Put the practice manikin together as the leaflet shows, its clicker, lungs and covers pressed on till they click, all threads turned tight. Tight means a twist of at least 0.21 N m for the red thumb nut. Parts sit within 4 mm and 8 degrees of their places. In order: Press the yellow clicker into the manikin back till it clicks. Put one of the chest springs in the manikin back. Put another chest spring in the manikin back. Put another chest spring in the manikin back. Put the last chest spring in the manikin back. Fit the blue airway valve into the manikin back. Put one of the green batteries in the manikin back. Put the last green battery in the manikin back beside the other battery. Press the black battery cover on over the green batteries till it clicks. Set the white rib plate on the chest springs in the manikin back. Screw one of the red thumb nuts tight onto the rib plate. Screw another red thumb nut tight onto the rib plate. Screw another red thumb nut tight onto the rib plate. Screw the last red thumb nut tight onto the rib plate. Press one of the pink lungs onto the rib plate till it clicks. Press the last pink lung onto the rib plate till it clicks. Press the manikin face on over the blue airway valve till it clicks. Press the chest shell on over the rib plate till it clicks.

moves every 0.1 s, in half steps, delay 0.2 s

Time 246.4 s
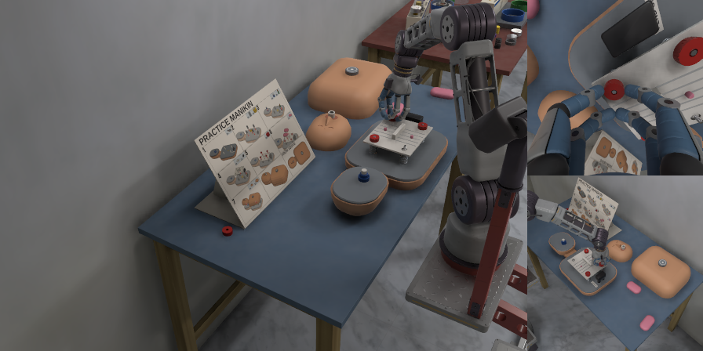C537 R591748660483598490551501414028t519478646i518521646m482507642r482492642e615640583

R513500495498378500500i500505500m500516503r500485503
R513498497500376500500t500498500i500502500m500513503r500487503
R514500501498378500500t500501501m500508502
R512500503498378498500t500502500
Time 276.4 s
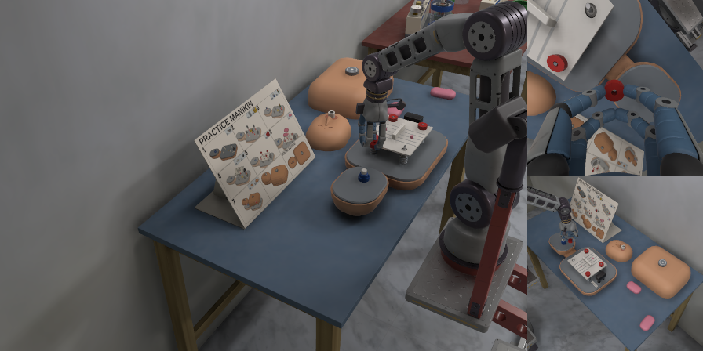C537 R567737607494600499511500401023t518480646i518519646m482505641r482495641e615624539

R591524542
R568524533500504498500
R542522522
R518514510
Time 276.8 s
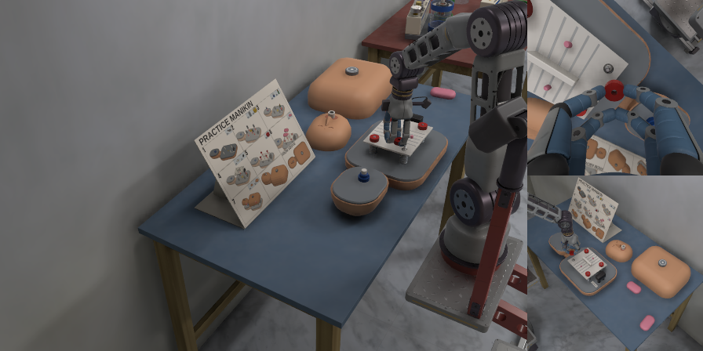C537 R587742616494600499505500400023t518480646i518519646m482505641r482495641e617625542

R507506504
hold
hold
hold
R500504500
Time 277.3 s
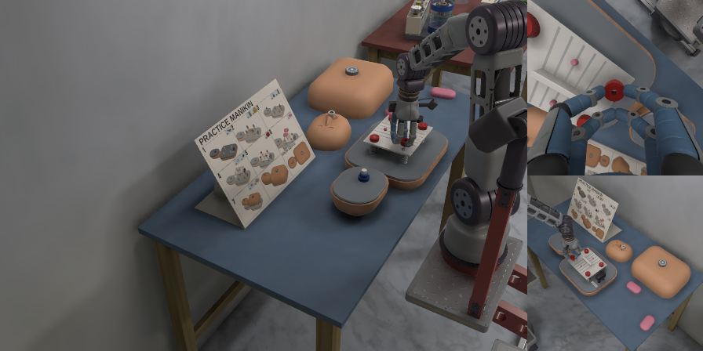C537 R590744618495600499505500400023t518480646i518519646m482505641r482495641e618625545

R500510500
R500516500
R500516500
R500512500
hold
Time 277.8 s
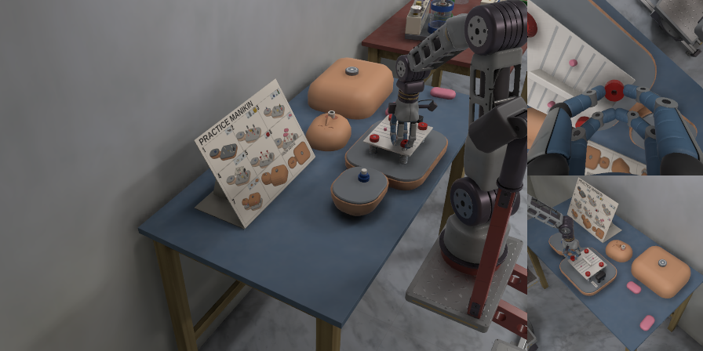C537 R590746618495600499505500400023t518480646i518519646m482505641r482495641e617625546

hold
Ri499467484
hold
R500504500
R500508500
R500508500
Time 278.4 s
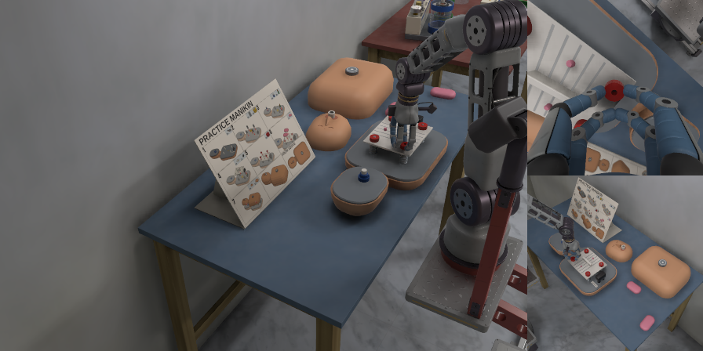C537 R590747618495600500505500400023t518480646i518519646m482505641r482495641e617625547

R500506500500504500500
R499506504500522500500
R501506506500546500500
R502506511500578502500
